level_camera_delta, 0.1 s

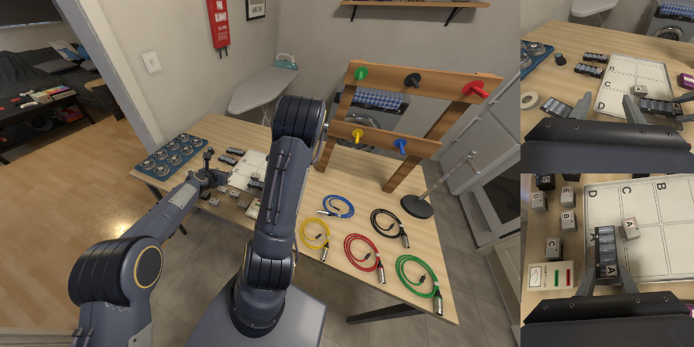R 36 630 517, -46 87 21, 42 1 91, 41. L -164 557 543, 22 55 81, 96 0 -27, 57. Camera 1476, 0 72 69, 100 0 0

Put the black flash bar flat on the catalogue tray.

R500504499503500504490 L500500500
